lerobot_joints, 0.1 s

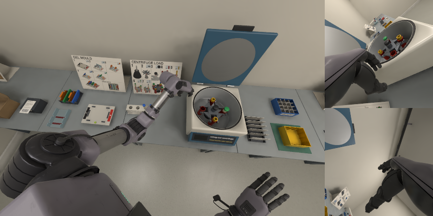R joints -34 17 140 91 20 -115, 414 -301 393, 87 -43 -24, 41 37 83, 96, tips 15 -12 123, 26 105 124, 5 106 125, -16 106 122, -40 102 103. L joints 27 3 86 28 -77 -44, 622 218 251, 15 1 -99, -72 69 -11, 46, tips 15 -16 124, 23 -77 125, 5 -78 125, -11 -40 66, -27 -38 59. Torso joints 618. Base. Camera 205 42 930, 32 29 -90, 68 -73 0
{"right_j1.pos": -34.3, "right_j2.pos": 17.0, "right_j3.pos": 140.4, "right_j4.pos": 91.4, "right_j5.pos": 19.9, "right_j6.pos": -114.6, "right_grip.pos": 100, "right_thumb_x.pos": 15.0, "right_thumb_y.pos": -12.1, "right_thumb_z.pos": 123.1, "right_index_x.pos": 25.9, "right_index_y.pos": 105.4, "right_index_z.pos": 124.4, "right_middle_x.pos": 5.0, "right_middle_y.pos": 106.4, "right_middle_z.pos": 125.3, "right_ring_x.pos": -16.1, "right_ring_y.pos": 106.2, "right_ring_z.pos": 121.7, "right_little_x.pos": -39.7, "right_little_y.pos": 102.0, "right_little_z.pos": 103.2, "left_j1.pos": 26.6, "left_j2.pos": 2.9, "left_j3.pos": 86.2, "left_j4.pos": 27.7, "left_j5.pos": -76.9, "left_j6.pos": -43.7, "left_grip.pos": 48, "left_thumb_x.pos": 14.8, "left_thumb_y.pos": -16.3, "left_thumb_z.pos": 124.2, "left_index_x.pos": 23.2, "left_index_y.pos": -77.4, "left_index_z.pos": 125.0, "left_middle_x.pos": 5.0, "left_middle_y.pos": -77.9, "left_middle_z.pos": 125.3, "left_ring_x.pos": -11.3, "left_ring_y.pos": -40.0, "left_ring_z.pos": 65.6, "left_little_x.pos": -27.1, "left_little_y.pos": -38.0, "left_little_z.pos": 59.5, "t1.pos": 618.3, "forward.pos": 0.0, "left.pos": 0.0, "turn_left.pos": 0.0}

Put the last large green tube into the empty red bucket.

{"right_j1.pos": -34.4, "right_j2.pos": 17.1, "right_j3.pos": 140.4, "right_j4.pos": 91.5, "right_j5.pos": 19.9, "right_j6.pos": -114.6, "right_grip.pos": 100, "right_thumb_x.pos": 15.0, "right_thumb_y.pos": -12.0, "right_thumb_z.pos": 123.1, "right_index_x.pos": 25.9, "right_index_y.pos": 105.4, "right_index_z.pos": 124.4, "right_middle_x.pos": 5.0, "right_middle_y.pos": 106.3, "right_middle_z.pos": 125.3, "right_ring_x.pos": -16.1, "right_ring_y.pos": 106.2, "right_ring_z.pos": 121.8, "right_little_x.pos": -39.7, "right_little_y.pos": 102.0, "right_little_z.pos": 103.2, "left_j1.pos": 26.7, "left_j2.pos": 2.8, "left_j3.pos": 86.2, "left_j4.pos": 27.6, "left_j5.pos": -76.9, "left_j6.pos": -43.7, "left_grip.pos": 48, "left_thumb_x.pos": 14.8, "left_thumb_y.pos": -16.0, "left_thumb_z.pos": 124.2, "left_index_x.pos": 23.0, "left_index_y.pos": -77.5, "left_index_z.pos": 124.9, "left_middle_x.pos": 5.0, "left_middle_y.pos": -77.7, "left_middle_z.pos": 125.2, "left_ring_x.pos": -11.5, "left_ring_y.pos": -40.0, "left_ring_z.pos": 65.3, "left_little_x.pos": -27.4, "left_little_y.pos": -38.1, "left_little_z.pos": 58.8, "t1.pos": 618.3, "forward.pos": -2.8, "left.pos": -12.6, "turn_left.pos": 7.0}
